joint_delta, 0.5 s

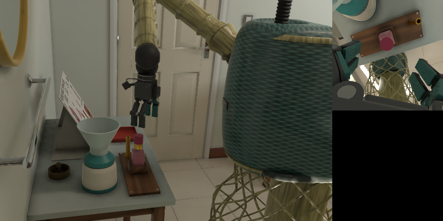R joints 127 32 55 137 -76 -60 118, 473 -54 222, 0 -1 -100, -44 -90 1, 102. Torso joints 659. Camera 527 1056 678, -11 -93 -35, -99 9 6

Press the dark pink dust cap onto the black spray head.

R525499524536532496528510
